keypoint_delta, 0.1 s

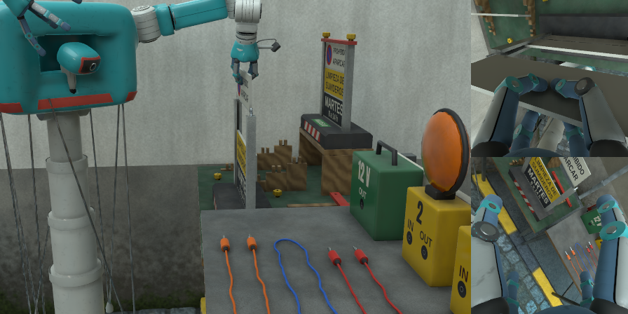R -405 4 1217, 69 61 39, 48 3 -88, 126, tips 0 -73 123, 72 0 123, 0 72 123, -72 0 123. L 23 164 1526, -5 92 38, 78 27 -57, 7, tips 0 11 122, 12 0 120, 0 -9 122, -9 0 122. Base. Camera 1300, 0 25 97, 100 0 0

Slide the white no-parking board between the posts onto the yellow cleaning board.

R500500500 L500511500494498505504502496t500482488i484505490m499517489r521505484 B500500500
